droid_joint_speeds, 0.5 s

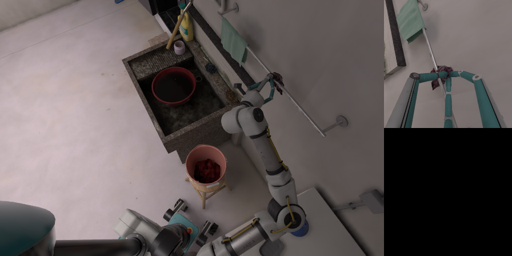R joints 99 31 -62 90 -144 79 -68, 792 -88 1434, 96 -2 -28, 12 -87 48, 2, tips 0 -7 198, 6 5 200, -6 5 198. Torso joints 418. Base. Camera 169 -211 2230, 30 31 -90, 57 -82 -9

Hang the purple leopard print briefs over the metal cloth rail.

[-0.09, 0.05, -0.03, 0.19, -0.03, 0.03, 0.12, 0.60, 0.000, 0.000, 0.000, 0.000, 0.000, 0.000, 0.000, 0.000, 0.000, 0.000, 0.000, 0.000, 0.000]
